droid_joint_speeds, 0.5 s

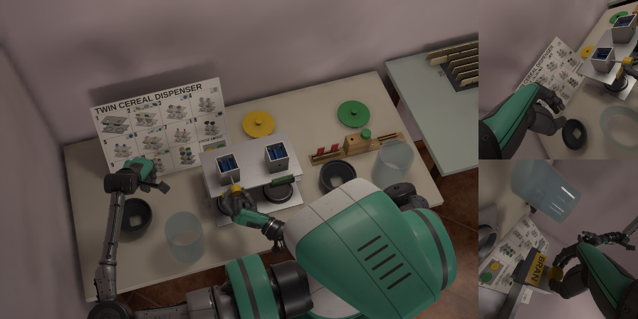R joints 50 20 -99 105 -60 -57 22, 432 131 942, 100 1 0, -1 99 14, 25, tips 16 27 124, 24 66 125, 6 68 125, -10 43 56, -22 41 51. L joints 39 88 -28 109 94 -61 -6, 468 374 1066, 0 1 -100, -91 42 0, 11, tips 15 -34 124, 24 -60 126, 6 -60 125, -10 -40 66, -21 -39 59. Torso joints 302. Base. Camera -319 304 2464, 49 -12 -86, -27 -96 -2

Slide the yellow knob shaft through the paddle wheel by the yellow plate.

[0.03, 0.00, 0.03, -0.06, 0.01, 0.07, 0.05, 0.90, 0.000, 0.000, 0.000, 0.000, 0.000, 0.000, 0.000, 0.000, 0.000, 0.000, 0.000, 0.000, 0.000, 0.000, 0.000, 0.00, 0.00, 0.00, 0.00, 0.00, 0.00, 0.00, 0.87, 0.000, 0.000, 0.000, 0.000, 0.000, 0.000, 0.000, 0.000, 0.000, 0.000, 0.000, 0.000, 0.000, 0.000, 0.000, 0.000, 0.000, 0.000, 0.000]
